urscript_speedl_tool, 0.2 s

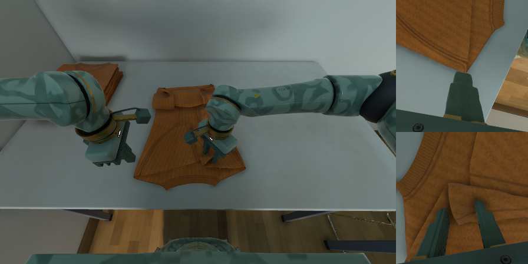R 41 453 229, -10 99 -10, -65 1 76, 34. L -180 371 181, 8 100 0, 7 -1 -100, 0. Base. Head 0 54. Camera 480, 0 81 58, 100 0 0

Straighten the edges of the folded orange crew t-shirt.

speedl(in_tool([-0.002, 0.000, 0.017, 0.00, 0.00, 0.00]), a=5) # right
rq_move(177) # right
speedl(in_tool([0.000, 0.000, 0.000, 0.00, 0.00, 0.00]), a=5) # left
rq_move(255) # left
set_base([0.000, 0.000, 0.00])
set_head([0.00, 0.00])
